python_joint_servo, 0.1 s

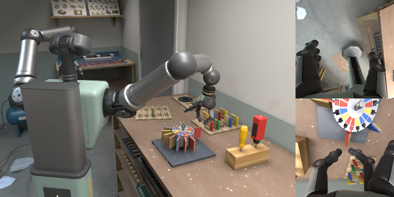R joints 39 140 -49 115 -68 39 43, 227 -609 151, 9 9 -99, 71 69 13, 16, tips 0 -17 145, 23 103 129, 0 17 147, -23 103 129. L joints 143 15 -143 68 -84 58 -148, 605 239 278, 0 0 -100, 0 -100 0, 126, tips 0 76 145, 23 -74 147, 0 -74 147, -23 -74 147. Torso joints 631. Base. Camera -888 -471 678, 93 12 -35, 12 -99 -1
right.servo_j([0.677, 2.446, -0.848, 2.003, -1.192, 0.682, 0.756])
right.gripper.move(0.016)
right.move_thumb(0.000, -0.017, 0.145)
right.move_index(0.023, 0.103, 0.129)
right.move_middle(0.000, 0.017, 0.147)
right.move_ring(-0.023, 0.103, 0.129)
left.servo_j([2.487, 0.259, -2.491, 1.186, -1.460, 1.011, -2.586])
left.gripper.move(0.126)
left.move_thumb(0.000, 0.076, 0.145)
left.move_index(0.023, -0.074, 0.147)
left.move_middle(0.000, -0.074, 0.147)
left.move_ring(-0.023, -0.074, 0.147)
torso.move(0.631)
base.move(0.000, 0.000, 0.000)

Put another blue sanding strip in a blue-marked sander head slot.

right.servo_j([0.534, 2.456, -0.864, 1.858, -1.165, 0.779, 0.293])
right.move_index(0.023, 0.103, 0.128)
right.move_ring(-0.023, 0.103, 0.128)
left.servo_j([2.487, 0.258, -2.491, 1.185, -1.461, 1.013, -2.587])
